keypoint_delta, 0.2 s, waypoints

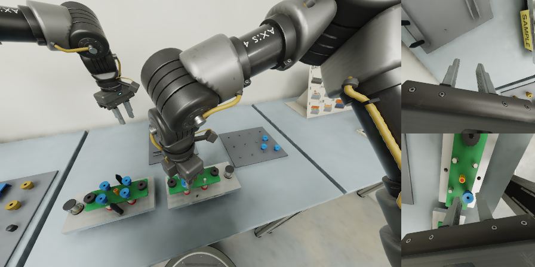R -45 360 192, 2 100 -2, 68 -3 -73, 30. L -289 312 423, 0 100 0, -41 0 -91, 34. Base. Head 1 43. Camera 1351, 0 68 73, 100 0 0

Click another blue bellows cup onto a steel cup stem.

R518478512499500500500500501 L500500500 E499500
